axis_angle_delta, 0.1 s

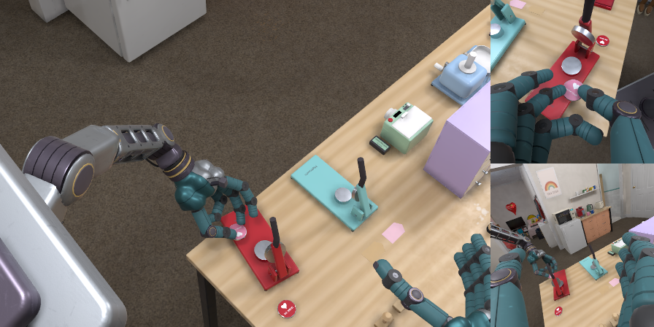R 385 -751 481, 93 36 -7, 33 -90 -29, 202, tips 0 -119 232, 37 116 235, 0 116 235, -37 116 235. L 650 -320 108, -30 -60 -75, -91 42 3, 24, tips 0 27 231, 37 -52 235, 0 -26 236, -37 34 156. Camera -164 -357 1701, 54 1 -84, 3 -100 1

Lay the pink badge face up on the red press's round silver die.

right position: 0.0 0.0 0.0; rotation: -0.52 -0.85 -0.07 0.1
left position: -0.5 -1.2 0.0; rotation: -0.51 -0.27 0.82 0.1; gripper: 0.9; thumb: 0.0 -0.8 -0.3; index: 0.0 0.0 0.0; middle: 0.0 1.0 -0.3; ring: 0.0 0.0 0.1
